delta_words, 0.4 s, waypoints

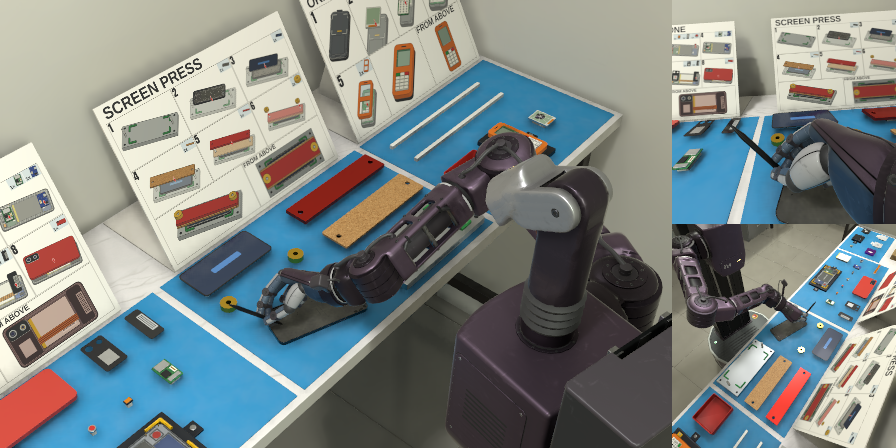R -105 1068 998, -63 71 -30, -46 -3 89, 2, tips 13 32 104, 21 46 105, 4 46 104, -8 34 49, -17 32 45. Base. Camera 1105, 0 66 75, 100 0 0

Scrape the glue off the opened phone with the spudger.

R right 74 down 1 away 40 cw 1 close 2t502523490i497489495m500490495r500500500l501500500 B500501500
